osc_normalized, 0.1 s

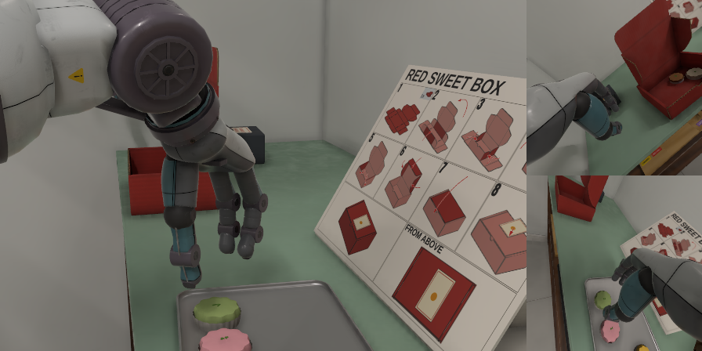R 707 -359 86, 2 1 -100, 67 75 2, 64, tips 21 16 153, 30 100 155, 6 100 155. L 649 409 173, 16 -3 -99, -96 22 -17, 24, tips 21 -36 153, 30 -80 154, 5 -80 154. Base. Camera 616 -917 318, 25 94 -25, 97 -25 0

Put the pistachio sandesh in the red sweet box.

[-0.001, 0.012, -0.096, 0.000, 0.000, 0.000, -0.08, 0.000, 0.000, 0.000, 0.000, 0.000, 0.000, 0.000, 0.000, 0.000, 0.000, 0.000, 0.000, 0.000, 0.000, 0.000, 0.60, 0.000, 0.000, 0.000, 0.000, 0.000, 0.000, 0.000, 0.000, 0.000, 0.000, 0.000, 0.000]
